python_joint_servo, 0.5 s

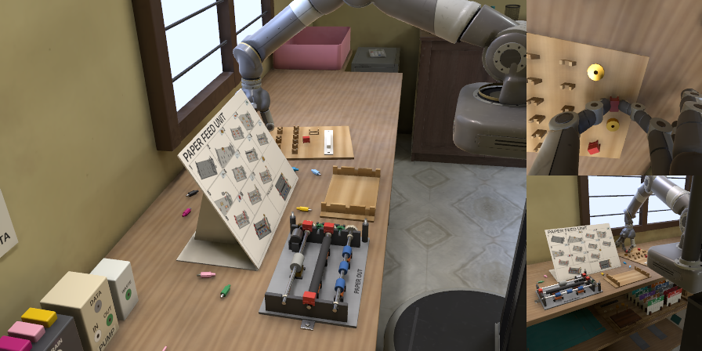R joints 8 63 0 63 -15 61 -50, 768 -95 34, 4 2 -100, 91 41 4, 11, tips 0 -18 176, 30 114 166, 0 16 178, -30 115 165. Torso joints 782. Base. Camera 146 1275 686, 35 -81 -46, -93 -37 -6
arm.servo_j([0.145, 1.098, 0.005, 1.100, -0.261, 1.062, -0.866])
arm.gripper.move(0.011)
arm.move_thumb(0.000, -0.018, 0.176)
arm.move_index(0.030, 0.114, 0.166)
arm.move_middle(0.000, 0.016, 0.178)
arm.move_ring(-0.030, 0.115, 0.165)
torso.move(0.782)
base.move(0.000, 0.000, 0.000)

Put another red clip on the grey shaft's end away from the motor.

arm.servo_j([0.143, 1.049, 0.002, 1.112, -0.274, 1.108, -0.880])
arm.gripper.move(0.000)
arm.move_thumb(0.000, -0.009, 0.172)
arm.move_index(0.030, 0.101, 0.173)
arm.move_middle(0.000, 0.001, 0.172)
arm.move_ring(-0.030, 0.105, 0.172)
